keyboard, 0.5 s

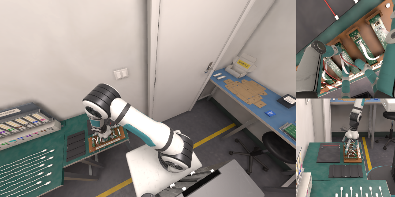R -347 897 328, -6 99 12, 40 14 -91, 43, tips 0 -28 145, 113 -37 129, 18 24 146, -17 25 147, -113 -37 129. Base. Camera 1731, 0 77 63, 100 0 0

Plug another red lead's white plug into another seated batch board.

> a1 r19 z7 thumb 0 -2 0
